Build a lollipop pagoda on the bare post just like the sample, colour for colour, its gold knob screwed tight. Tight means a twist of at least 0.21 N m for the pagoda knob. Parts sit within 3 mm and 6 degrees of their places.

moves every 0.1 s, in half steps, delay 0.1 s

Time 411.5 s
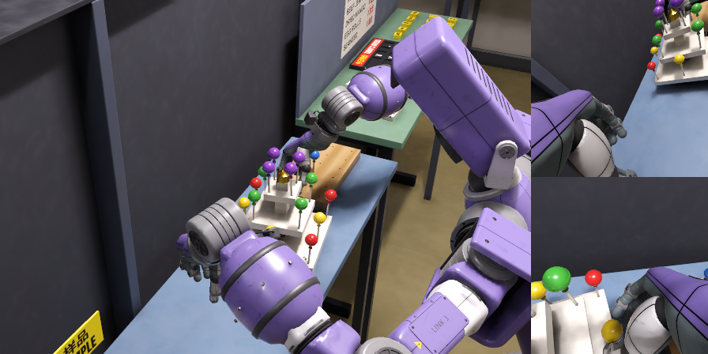C533 R519715565485586452443532576033t515523624i524570625m506571625r490540566e606667609 L478691457500600500539500408042t515482624i524425626m506425626r490459566e536671390

R501484496
R505472491
R505478491
R503492495
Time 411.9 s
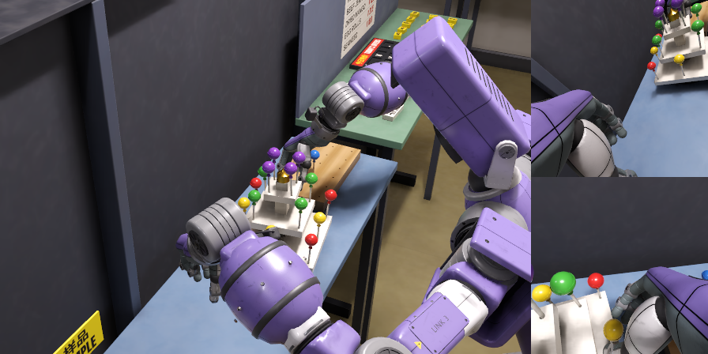C533 R519712564484586452443532576033t515523624i524570625m506571625r490540566e605665609 L478691457500600500539500408042t515482624i524425626m506425626r490459566e536671390

R501498496
R501500496
R503500493
R503500493
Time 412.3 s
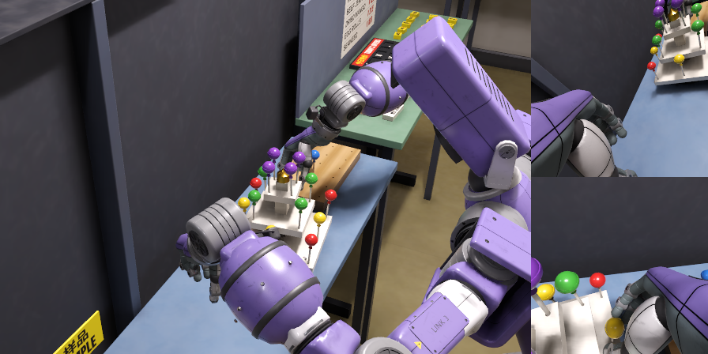C533 R520711563485586452443532576033t515523624i524570625m506571625r490540566e605665608 L478691457500600500539500408042t515482624i524425626m506425626r490459566e536671390

hold
hold
hold
R502500498
R503500495
